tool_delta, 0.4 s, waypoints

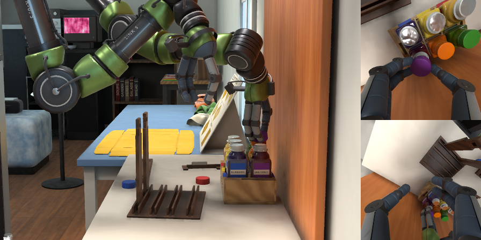R 41 142 1265, 0 100 0, -63 0 78, 41, tips 0 -30 145, 12 28 147, -12 29 146. L 198 253 1418, 7 99 11, 52 -14 85, 29, tips 0 25 144, 12 -22 146, -12 -21 146. Base. Camera 425, 0 15 99, 100 0 0

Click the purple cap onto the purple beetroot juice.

R500500500500500500501t500500500i500499500m500500500 L500499508499501500485t500481493i500516495m500516495 B500500500
